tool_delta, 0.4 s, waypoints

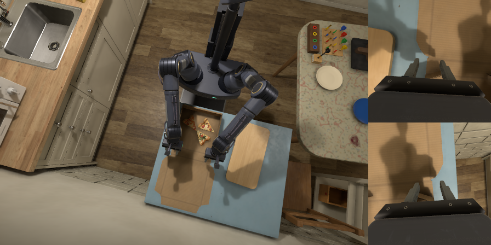R -75 1073 31, -10 90 -41, -97 0 24, 53. L 165 1075 -29, -10 91 -41, -97 0 24, 54. Base. Camera 1969, 0 98 20, 100 0 0

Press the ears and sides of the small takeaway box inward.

R465493493500501501500 L465507494499500501500 B500500500
